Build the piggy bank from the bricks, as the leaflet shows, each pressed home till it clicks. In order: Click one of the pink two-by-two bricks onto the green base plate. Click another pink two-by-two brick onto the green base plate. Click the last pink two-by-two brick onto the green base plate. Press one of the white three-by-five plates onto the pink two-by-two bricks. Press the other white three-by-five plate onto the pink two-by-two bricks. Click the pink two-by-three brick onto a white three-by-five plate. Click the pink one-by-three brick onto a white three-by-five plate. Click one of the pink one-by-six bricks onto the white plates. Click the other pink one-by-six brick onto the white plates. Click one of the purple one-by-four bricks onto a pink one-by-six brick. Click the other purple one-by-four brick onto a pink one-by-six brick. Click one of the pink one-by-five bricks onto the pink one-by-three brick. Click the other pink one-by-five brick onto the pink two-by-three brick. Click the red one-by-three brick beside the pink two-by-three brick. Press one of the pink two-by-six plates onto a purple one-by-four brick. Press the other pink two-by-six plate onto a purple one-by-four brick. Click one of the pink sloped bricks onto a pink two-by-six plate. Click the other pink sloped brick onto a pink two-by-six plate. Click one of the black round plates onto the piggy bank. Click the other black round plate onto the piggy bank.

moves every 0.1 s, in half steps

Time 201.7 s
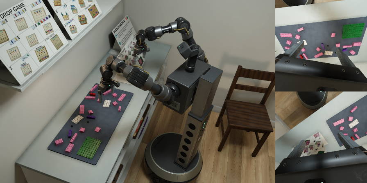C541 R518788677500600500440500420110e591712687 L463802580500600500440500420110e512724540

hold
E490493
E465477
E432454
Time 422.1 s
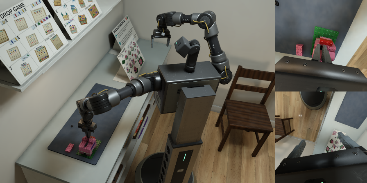C541 R553747667500600500403500477110e615671628 L437845529499600500595501468008e464733493

L500512500
L500510500
L500512500500500498500
hold
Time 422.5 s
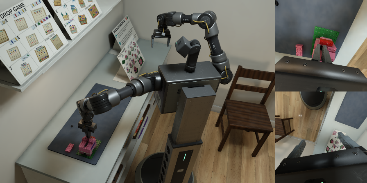C541 R554747667500600500403500477110e615671628 L437846529499600500595501468008e464734493

hold
L500506500
L500502500
hold
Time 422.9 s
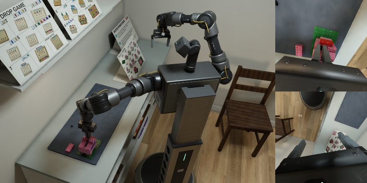C541 R553747667500600500403500477110e615671628 L437846529500600500595500468008e464733493

L500500500500500500510
L500500500500500500509
hold
hold
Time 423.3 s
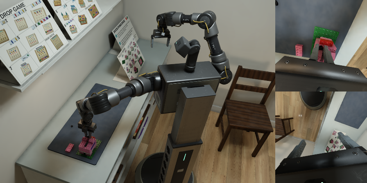C541 R553747667500600500403500477110e615671628 L437846529500600500595500468017e464733493

L502498500
L502490500
L500484502
L496478506
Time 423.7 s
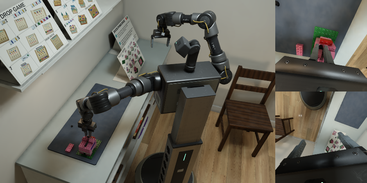C541 R553747667500600500403500477110e615671628 L437844529500600500595500468017e464732493

L488478514500498500500e496494506
L477492525500496500500e481506515
L465508537500494500504e467518527
L452520550500492500500e452526542
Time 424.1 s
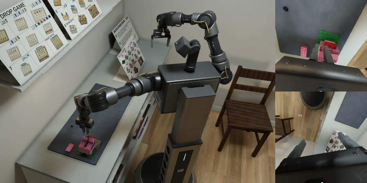C541 R553747667500600500403500477110e615671628 L431843535500600500596500471017e461733496

L444526560500490500506e444532554
L436528568500490500500e440534566
L431530574500490500500e439540574
L427532577500488502500e441542582
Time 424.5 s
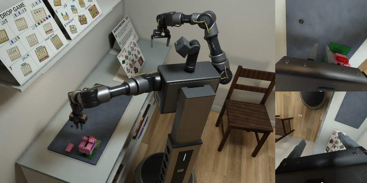C541 R553747667500600500403500477110e615671628 L417849549501600500598499478023e449740510

L429530576500488502500e449540580
L436528568500490502500
L446524560500492502500
L456522548500492502500
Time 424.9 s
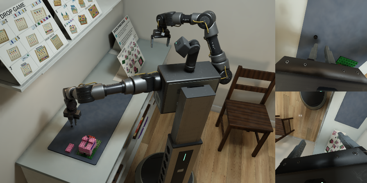C541 R553747667500600500403500477110e615671628 L404855563500600500599500485023e439747526

L465520537
L477518523500496500500
L488516514
L496514506
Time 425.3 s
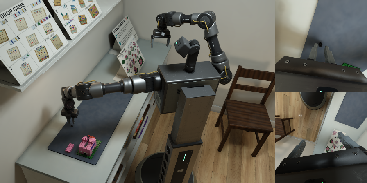C541 R553747667500600500403500477110e615671628 L400859568500600500599500488023e436751534

L500508500
L502504500
hold
L500500500
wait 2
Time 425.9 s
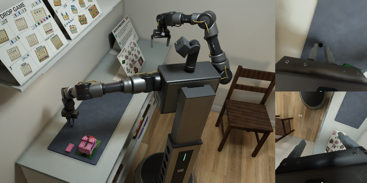C541 R553747667500600500403500477110e615671628 L400860568500600500599500488023e436751535

hold
L500510498
L500522498
L500526498
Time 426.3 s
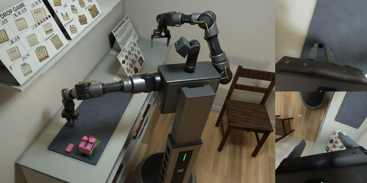C541 R553747667500600500403500477110e615671628 L400863567500600500599500488023e435752536

L500520498
L500510498
hold
hold
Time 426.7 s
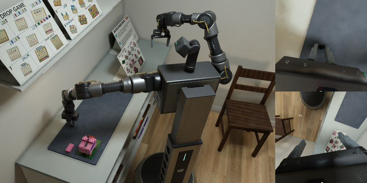C541 R553747667500600500403500477110e615671628 L400865567500600500599500488023e435753538

L500498502500500500477
hold
hold
L502500500
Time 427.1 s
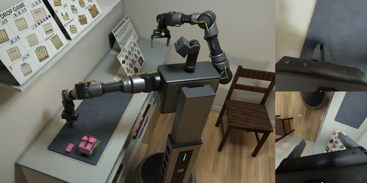C541 R553747667500600500403500477110e615671628 L399865567500600500599500488009e435753538

hold
hold
L500498500
L500486500
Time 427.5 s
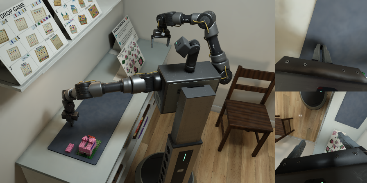C541 R553747667500600500403500477110e615671628 L400864567500600500599500488008e435753538

L502472498
L508458492
L517452485500502500500
L531460473500504500500
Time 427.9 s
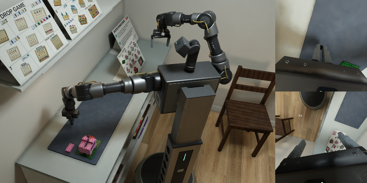C541 R553747667500600500403500477110e615671628 L402856565500600500599500487008e437749532

L543470462500506500500e524482439
L558476448500508500500
L568474438500508500500
L577468429500510500500
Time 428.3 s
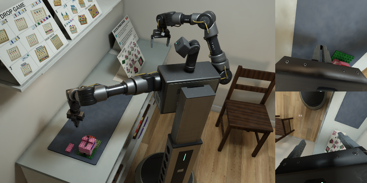C541 R553747667500600500403500477110e615672628 L414850554499600500598501482008e443744517

L583466425500510498500e557464414
L587466423500512498500
L585468427500512498500
L578470431498510498500
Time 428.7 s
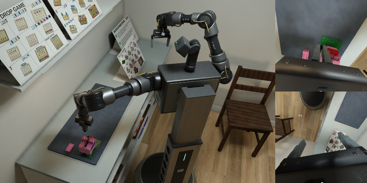C541 R553747667500600500403500477110e615671628 L432843538499600500596501473008e456736500

L570472438500508498500e566468442
L558480448500508500500e560478450
L546488458500506500500
L531504473
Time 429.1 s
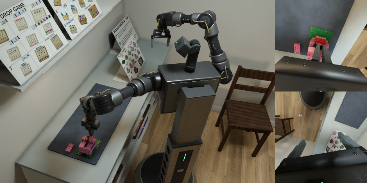C541 R553747667500600500403500477110e615671628 L443840528499600500595501469008e468730490

L519518483500502498500
L506520494
L500516498
L500508500
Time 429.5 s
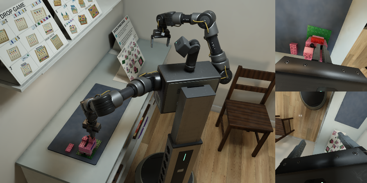C541 R553747667500600500403500477110e615671628 L444844527500600500595500468008e469732489

hold
L502500500
hold
hold
